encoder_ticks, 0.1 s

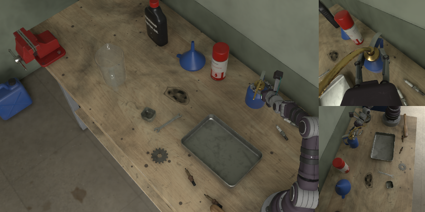R joints 4 42 16 96 0 -14 167, 438 78 155, 81 21 -55, 26 -97 1, 39. Camera -372 310 1278, 53 10 -84, 8 -99 -6
2095,2525,2231,3145,2052,1894,3947,39

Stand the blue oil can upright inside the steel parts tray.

2096,2518,2232,3146,2052,1896,3949,0
